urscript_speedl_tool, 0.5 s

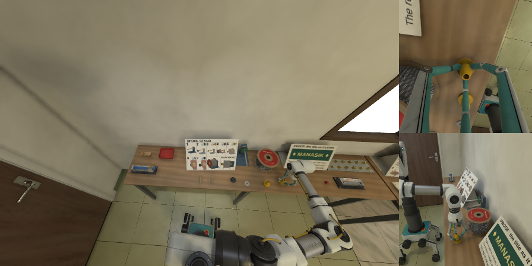R 663 1092 346, 0 100 0, -40 0 -92, 22, tips 0 -17 198, 15 9 199, -15 9 199. Base. Camera 1905, -1 79 61, 100 1 0

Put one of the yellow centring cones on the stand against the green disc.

speedl(in_tool([-0.010, 0.013, -0.081, 0.32, 0.09, -0.07]), a=5)
rq_move(225)
set_thumb([0.000, 0.000, 0.000])
set_index([0.000, 0.000, 0.000])
set_middle([0.000, 0.000, 0.000])
set_base([0.000, 0.000, 0.000])
